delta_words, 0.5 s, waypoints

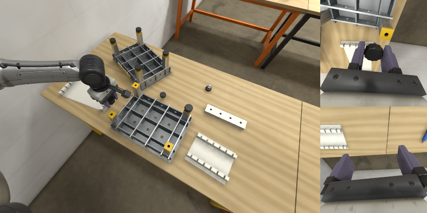R 539 396 53, 0 100 0, 92 0 -39, 94. L -212 494 315, 0 100 1, -51 0 -86, 37. Base. Head 23 60. Camera 706, 0 87 50, 100 0 0

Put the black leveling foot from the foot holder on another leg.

R down 1 tipaway 0 L left 8 down 2 near 32 ccw 11 close 37 B500500500
